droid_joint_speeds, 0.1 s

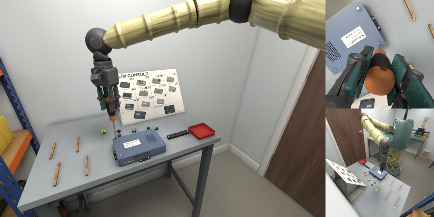R joints 113 34 59 88 110 75 -61, 838 -180 218, -1 0 -100, 96 29 -1, 31. Torso joints 665. Base. Camera 329 110 472, 57 -70 -44, -77 -63 1

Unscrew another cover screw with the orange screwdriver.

[-0.11, 0.02, 0.18, -0.02, -0.12, 0.11, -1.92, 0.81, 0.000, 0.000, 0.000, 0.00]
